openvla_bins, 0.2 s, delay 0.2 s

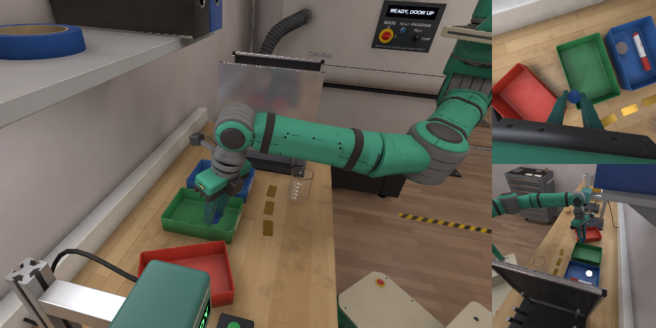R -80 129 695, -22 72 65, 65 -39 65, 31. Camera 588, 4 -83 -55

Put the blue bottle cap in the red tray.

123 150 107 130 108 116 0
